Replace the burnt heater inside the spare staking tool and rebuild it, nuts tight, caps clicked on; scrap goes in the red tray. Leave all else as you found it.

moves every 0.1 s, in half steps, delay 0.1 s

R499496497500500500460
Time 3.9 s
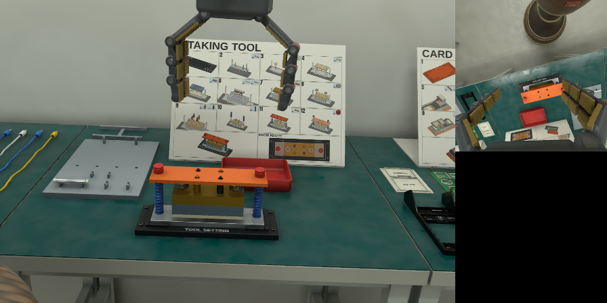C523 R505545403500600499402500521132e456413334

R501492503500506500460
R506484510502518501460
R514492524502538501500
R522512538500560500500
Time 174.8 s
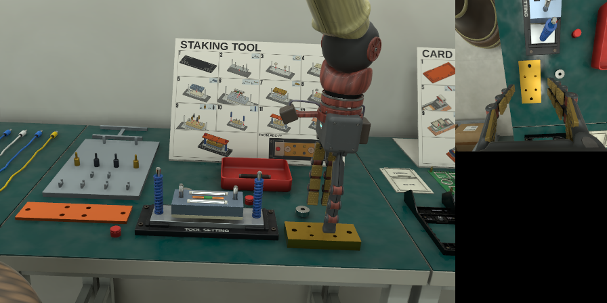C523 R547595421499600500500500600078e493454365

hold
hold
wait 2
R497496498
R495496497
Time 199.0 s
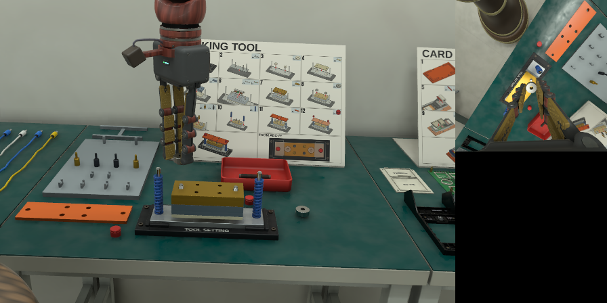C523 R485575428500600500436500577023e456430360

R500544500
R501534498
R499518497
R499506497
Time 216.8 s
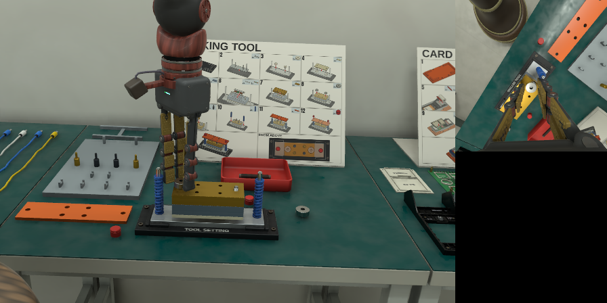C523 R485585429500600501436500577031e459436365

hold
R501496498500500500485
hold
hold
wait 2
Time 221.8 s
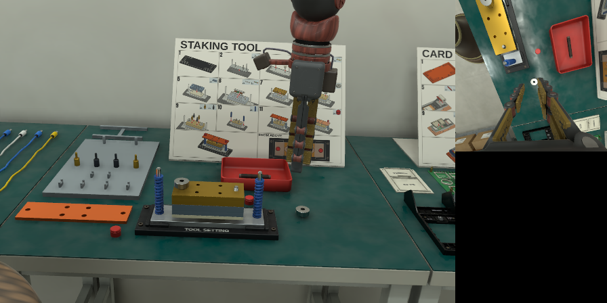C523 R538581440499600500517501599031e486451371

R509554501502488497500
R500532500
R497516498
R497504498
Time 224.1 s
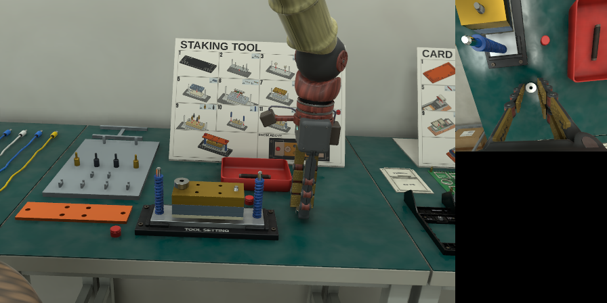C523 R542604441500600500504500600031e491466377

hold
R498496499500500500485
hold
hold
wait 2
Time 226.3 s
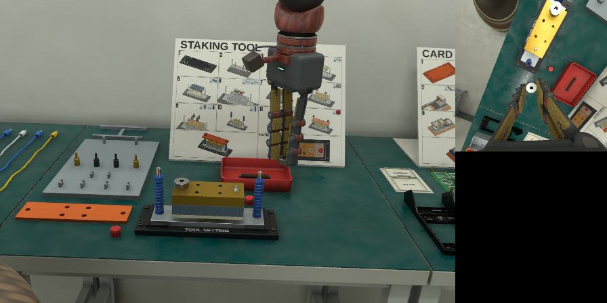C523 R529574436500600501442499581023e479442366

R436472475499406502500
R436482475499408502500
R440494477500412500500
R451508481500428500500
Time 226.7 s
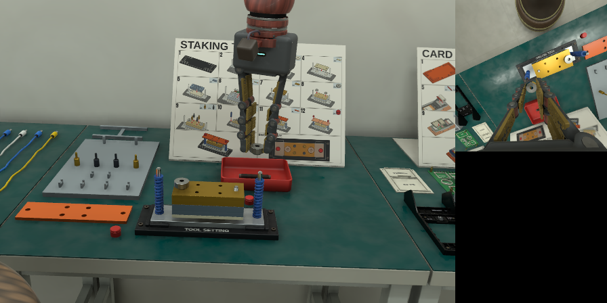C523 R516568431500600501404499526023e471434361

R469518489500456500500
R487516495500480500500
R496508495499494502500
hold
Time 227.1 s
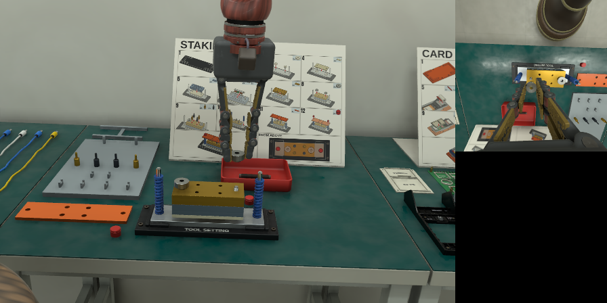C523 R509572429500600500401500490023e468434361

R499496497
hold
R499506497
R499522497
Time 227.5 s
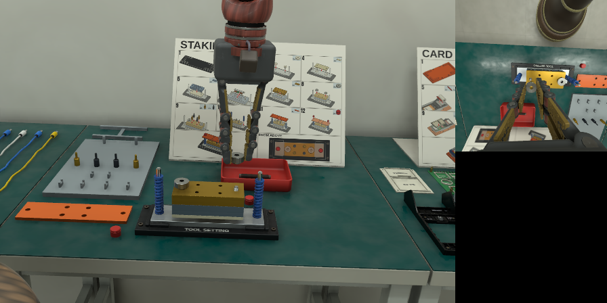C523 R509572429499600500401499490023e468434361

R499538497
R501546498501500498500
R501540498
R499526497
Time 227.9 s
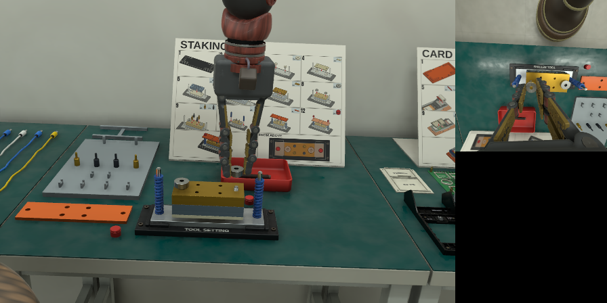C523 R509580429499600500401499490023e470438364

R498510499
hold
R497500498
hold
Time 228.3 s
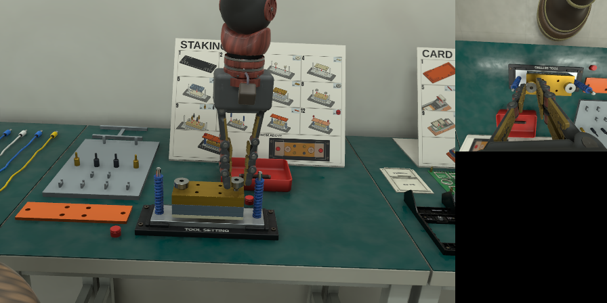C523 R509584429499600500401500490023e471440365

hold
R497500498500546500500
R497500498500592500500
R497500498500612500500
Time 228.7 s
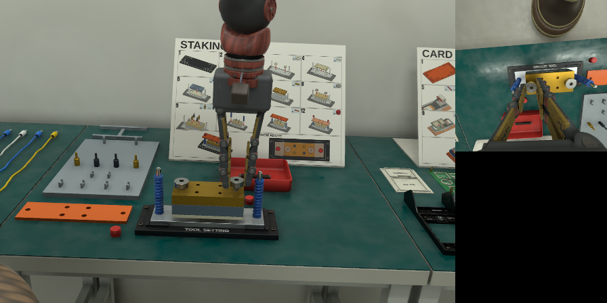C523 R509584429500600500401500512023e471440365

R497500498500612500500
R498500499500612500500
R498500499502614501500
R498500499502614501500
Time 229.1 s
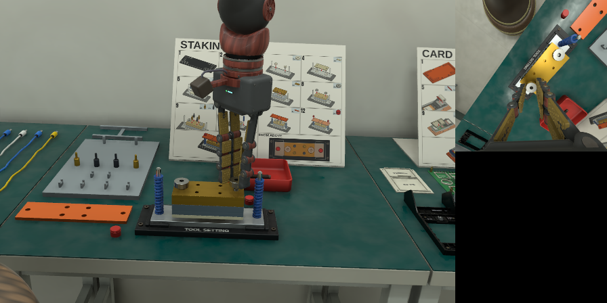C523 R509584429500600500441500581023e471440365

R498500499502606501500
R498498499502568501500
hold
hold
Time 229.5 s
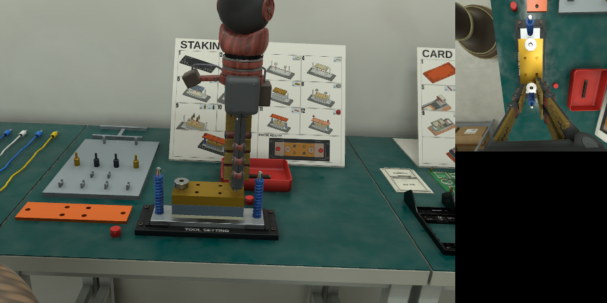C523 R509584429500600500498500600023e471440365

hold
R498500499500502500510
R498500499500502500508
hold
hold
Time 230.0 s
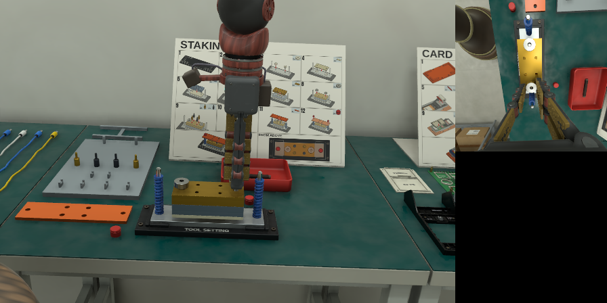C523 R509584429500600500499500600023e471440365

hold
hold
R488494497
R470492496
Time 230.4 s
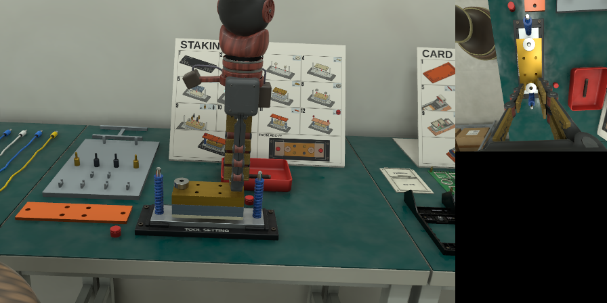C523 R509584429500600500499500600031e471440365

R466492494
R478494490
R515496490
R557498494
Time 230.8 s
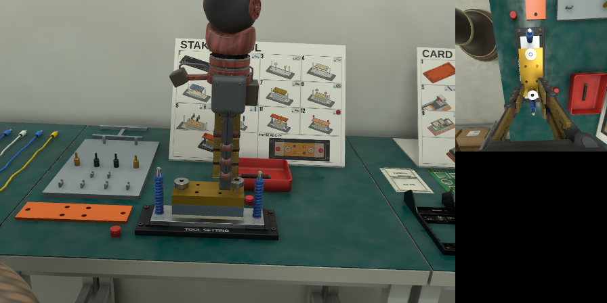C523 R504583428501600501499499600032e468438364

R568498498
R540498502
R491498504
R441496503
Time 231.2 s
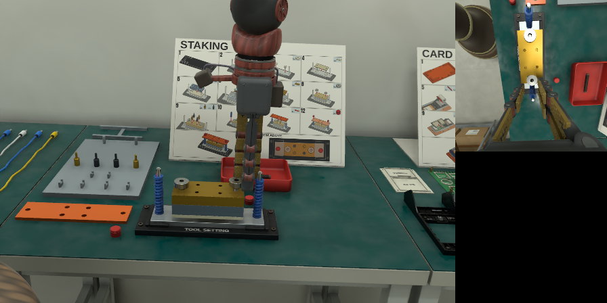C523 R514584428500600500499500600031e473440365

R430496497
R459496490
R513498489
R561498494
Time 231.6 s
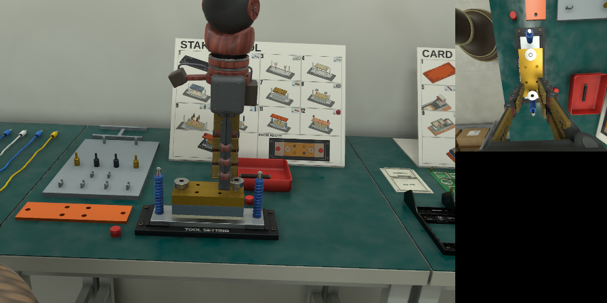C523 R503584428501600500499500600031e468438365

R571498497
R542498503
R491498504
R439496502
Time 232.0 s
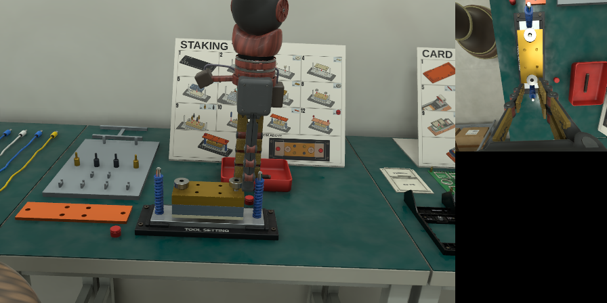C523 R514584428499600500499500600031e473440365

R430494497
R459496490
R513498489
R561500494
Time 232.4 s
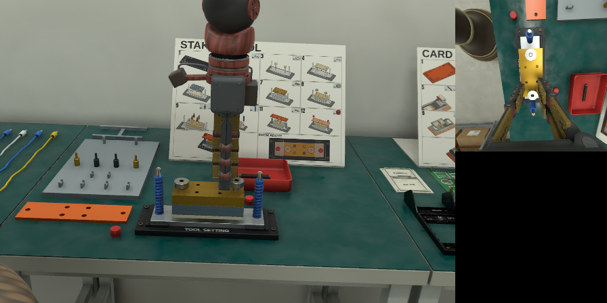C523 R503584428501600500499500600032e468438365

R569500496
R540498502
R491498504
R441496503
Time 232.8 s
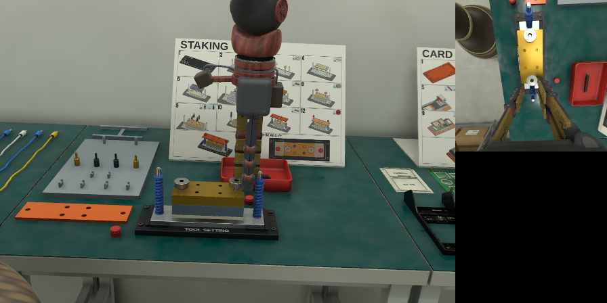C523 R514584428500600500499500600031e473440365

R430496497
R459496490
R513496489
R561498494
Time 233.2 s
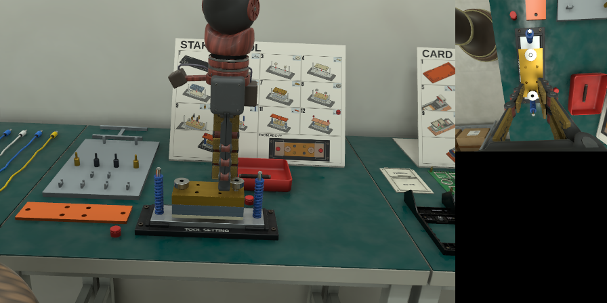C523 R503584428501600500499500600031e468438365

R571498497
R542498503
R491498504
R441496503
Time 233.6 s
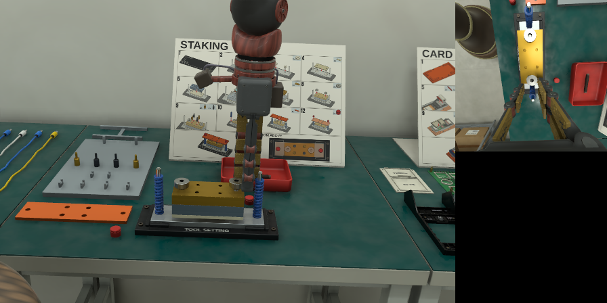C523 R514584428499600500499500600031e473441365

R430494497
R459496490
R513498489
R561498494
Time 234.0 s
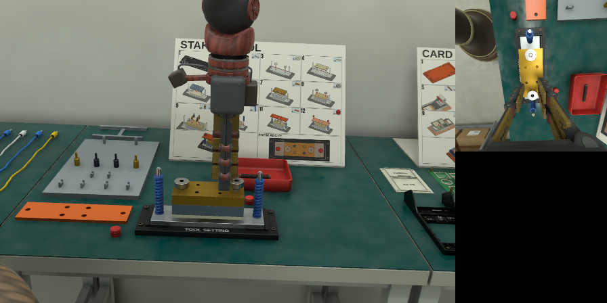C523 R503584428501600500499500600032e468438365

R571498497
R543498502
R510498503
hold
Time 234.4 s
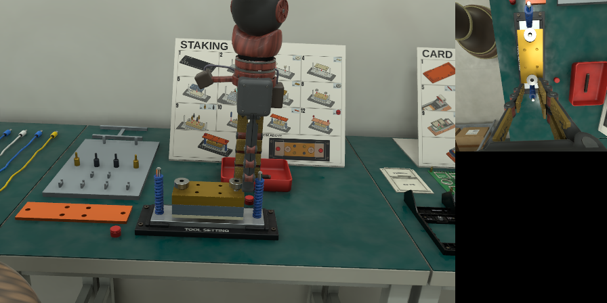C523 R514584428500600500499500600031e473441365

hold
hold
R500498500
R479498500
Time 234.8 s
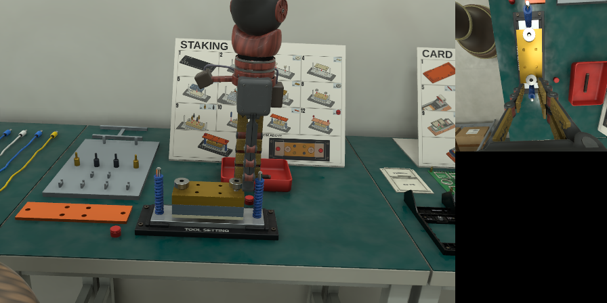C523 R514584429500600500499500600031e473441365

R440496500
R431496495
R460496489
R511498488
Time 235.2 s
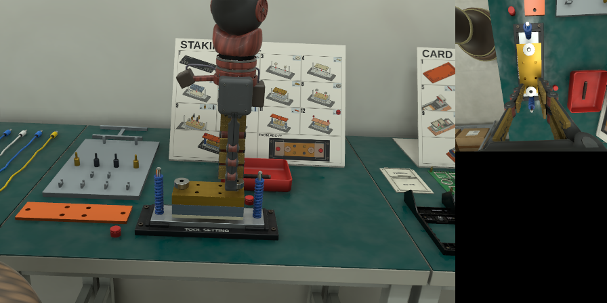C523 R505584429501600500499500600031e468439365

R560498496
R570498499
R542498503
R488498505
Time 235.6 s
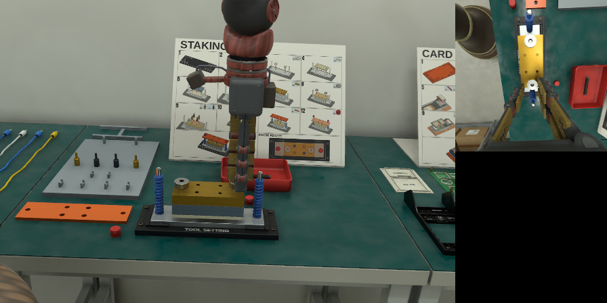C523 R512584428500600500499500600031e473440365

R439496502
R430494497
R460496489
R513498489
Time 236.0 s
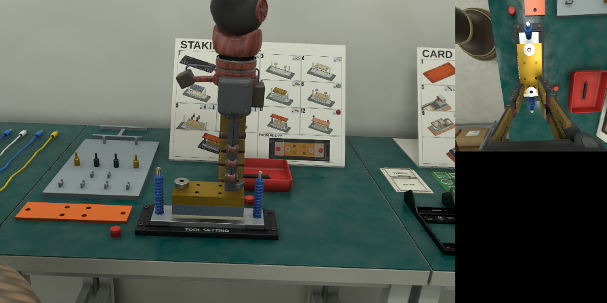C523 R505584429500600500499500600031e468439365

R560498496
R570498499
R542498503
R488498505
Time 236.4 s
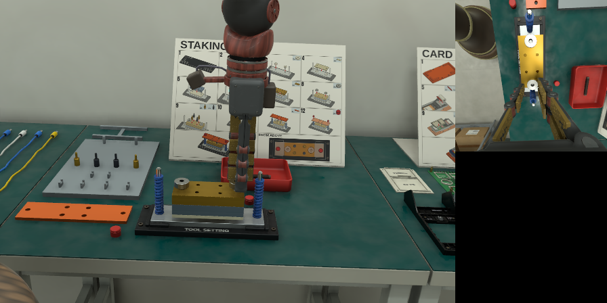C523 R512584428500600500499500600031e473440365

R438496503
R430494497
R462496490
R513498489
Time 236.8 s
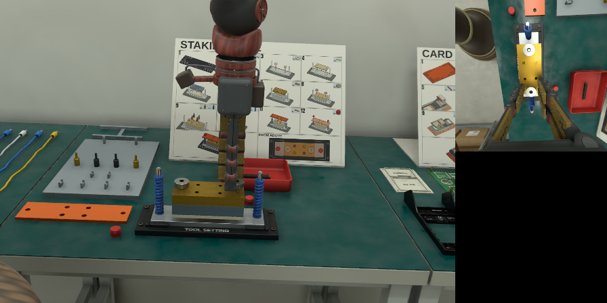C523 R505584429501600500499500600031e468439365

R561498494
R570498499
R540498502
R489498503
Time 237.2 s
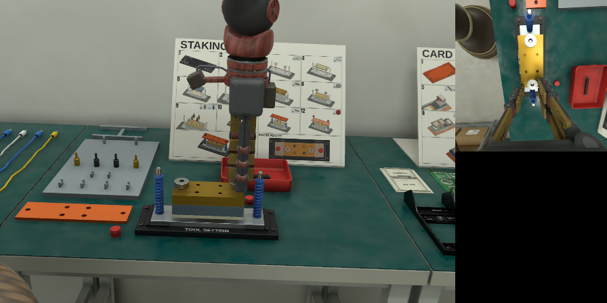C523 R512584428500600501499499600031e473440365

R439496502
R430496497
R461496491
R512496491
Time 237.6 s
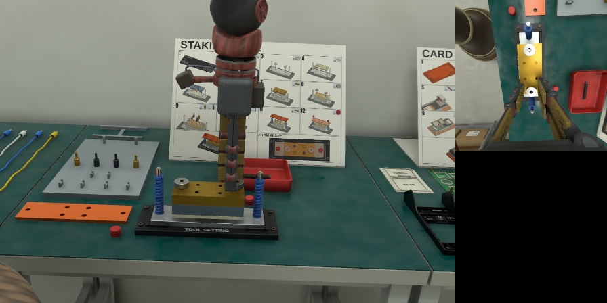C523 R505584429500600500499500600031e468439365

R561498494
R570498499
R542498503
R491498504
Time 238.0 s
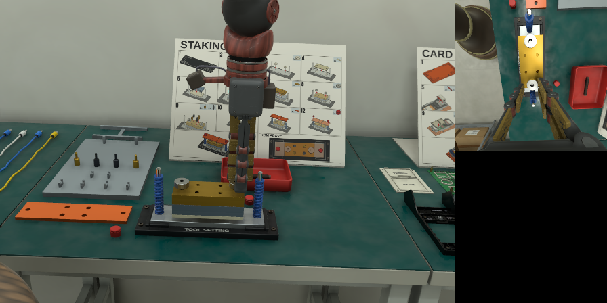C523 R512584428500600501499499600031e473440365

R439496502
R430496497
R461496491
R513496489
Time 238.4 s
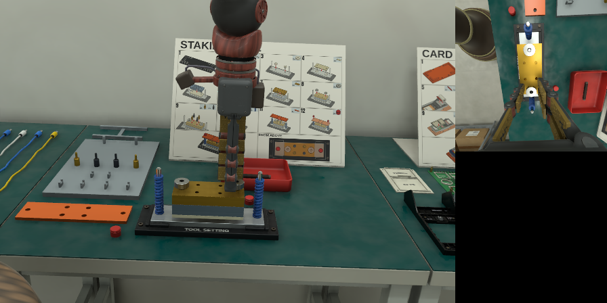C523 R505584429500600500499500600031e469439365

R561498494
R570500499
R539498504
R488496505
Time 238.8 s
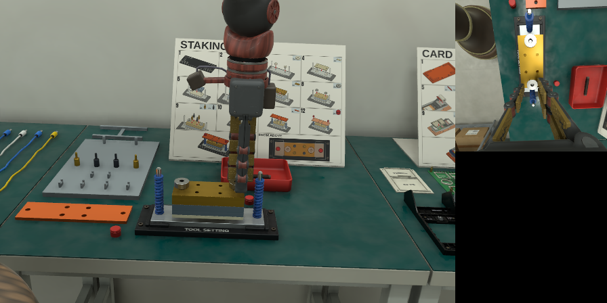C523 R512585428500600501499499600031e473440365

R438494503
R430496497
R462498490
R513498489
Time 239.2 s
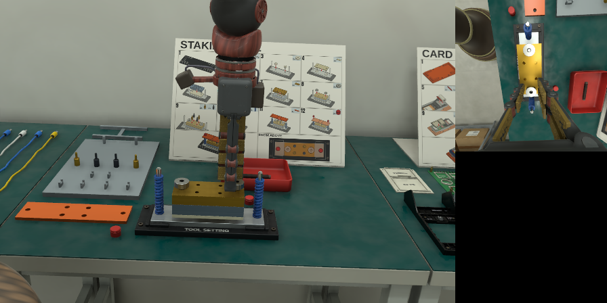C523 R505584429501600500499500600031e468439365

R561498494
R570498499
R539498504
R509496505
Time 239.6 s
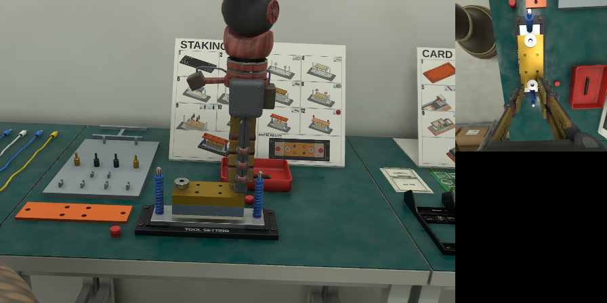C523 R512585428500600500499500600031e473440365

hold
hold
hold
hold
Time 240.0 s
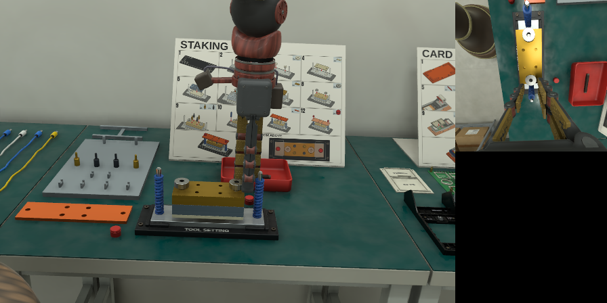C523 R514584429500600500499500600031e473441366

hold
R462498499
R429498498
R441496491
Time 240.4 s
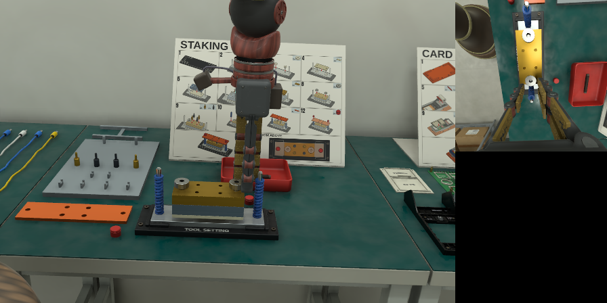C523 R511585429500600500499500600031e472441366

R482494487
R539496493
R573498498
R558500499
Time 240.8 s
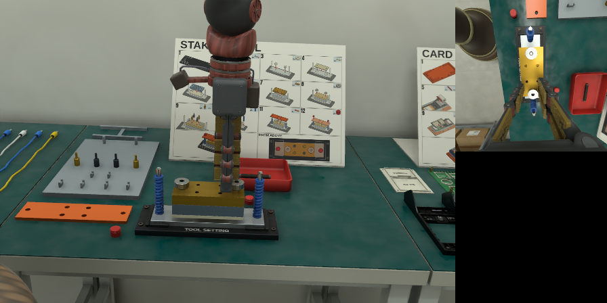C523 R506584428501600501499499600032e470439365

R516498505
R460496505
R427494502
R442496492
